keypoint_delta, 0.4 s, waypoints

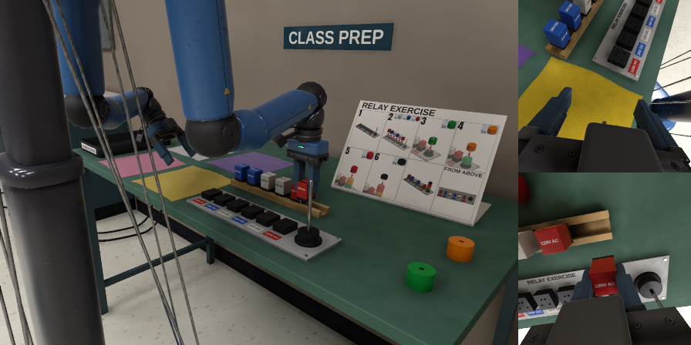R 121 341 921, 0 100 0, 70 0 -72, 33. L -242 330 1155, 58 74 -34, -51 0 -86, 94. Base. Camera 436, 0 31 95, 100 -1 0

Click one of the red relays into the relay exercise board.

R467498457523501477477501524 L500500500 B500500500
